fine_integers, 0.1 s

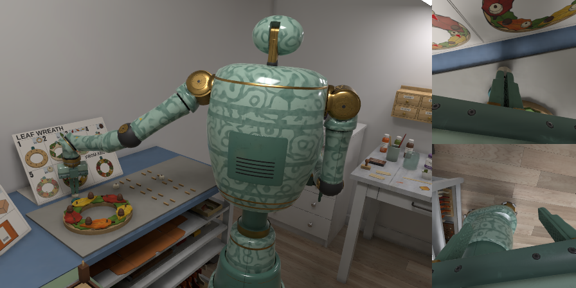R 362 -196 789, 0 0 -100, 0 -100 0, 110. L -44 750 841, 0 -1 -100, 68 -73 0, 4. Base. Camera -1131 -106 1530, 92 22 -33, 25 -97 6
36162,-19583,78893,31414,0,-6,11000,-4406,75040,84062,29166,11530,-29,361,0,0,0

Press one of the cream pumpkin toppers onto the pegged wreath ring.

36150,-19571,78904,31415,-1,-3,11000,-4482,75008,85021,29191,11553,1,99,9,-5,-3
